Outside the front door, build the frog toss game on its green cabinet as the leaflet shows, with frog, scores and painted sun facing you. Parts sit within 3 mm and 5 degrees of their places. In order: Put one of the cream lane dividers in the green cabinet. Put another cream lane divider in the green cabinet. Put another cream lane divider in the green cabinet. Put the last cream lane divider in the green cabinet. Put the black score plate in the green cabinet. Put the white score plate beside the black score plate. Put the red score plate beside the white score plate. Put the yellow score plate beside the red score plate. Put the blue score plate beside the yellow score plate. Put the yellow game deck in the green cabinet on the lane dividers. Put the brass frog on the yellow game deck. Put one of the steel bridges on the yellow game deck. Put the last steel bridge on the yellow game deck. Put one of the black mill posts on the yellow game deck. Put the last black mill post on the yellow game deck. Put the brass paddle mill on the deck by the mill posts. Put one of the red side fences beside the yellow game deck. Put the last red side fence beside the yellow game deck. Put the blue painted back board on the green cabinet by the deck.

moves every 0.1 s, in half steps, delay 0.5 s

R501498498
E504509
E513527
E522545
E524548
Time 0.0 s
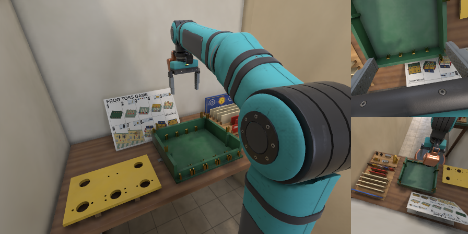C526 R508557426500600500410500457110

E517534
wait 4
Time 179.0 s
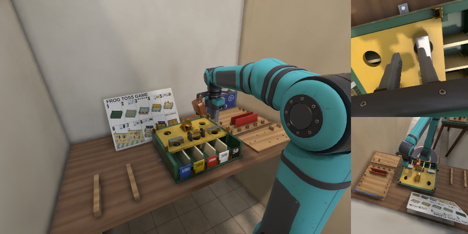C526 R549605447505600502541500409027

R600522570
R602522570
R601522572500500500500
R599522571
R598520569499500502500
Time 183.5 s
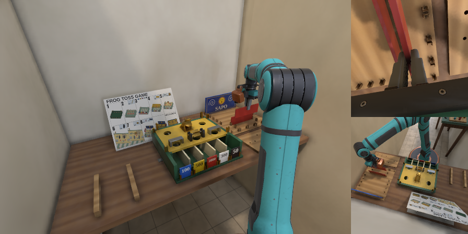C526 R608609490500600500541501409007

R386474441500536502500
R385476441500536502500
R387476441500538502500
R386478440500538502500
R384476439500536502500
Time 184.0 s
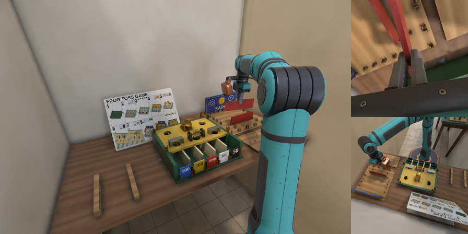C526 R589596480501600501518500402007

R384478440500536502500
R384476440500536500500
R386478441500538500500
R385476441501538502500
R386476441501538502500
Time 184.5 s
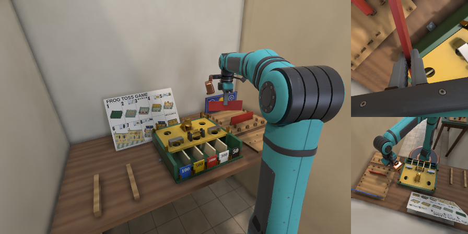C526 R564592468500600500488500401007

R386478440501536502500
R386478441499536503500
R386478441499536503500
R386478441498538501500
R385478441500538500500
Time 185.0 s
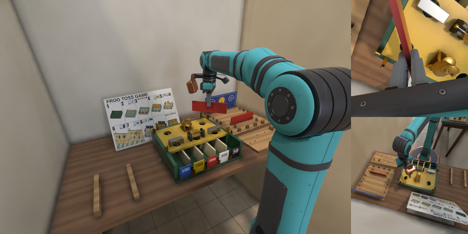C526 R538587455501600501460501408007

R384478441501538502500
R384478440500536503500
R387480441500538503500
R390490443499540502500
R395504446499540502500
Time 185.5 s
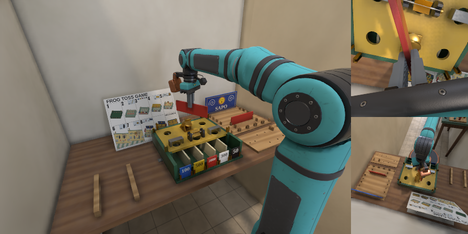C526 R513582442501600500435501424007

R411526454499534502500
R426546463499524502500
R449568473
R467578482
R483574490500502500500
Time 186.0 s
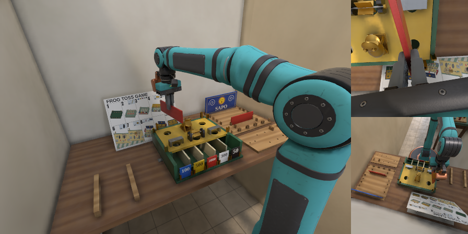C526 R487579429501600500416501446007

R494558495
R499534497
R503514499
hold
hold
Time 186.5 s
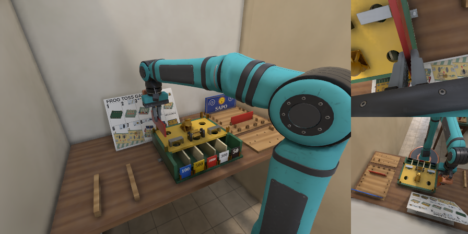C526 R474592422501600500409500459007

hold
hold
hold
R503498499
R504498500
hold
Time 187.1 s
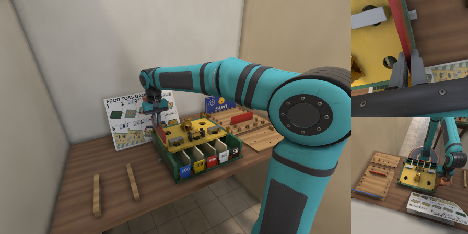C526 R473598422501600500409501459007

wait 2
R502504496
R502512496501500503500
R502518496
R501520498
R501524498
R501528498
R503530499
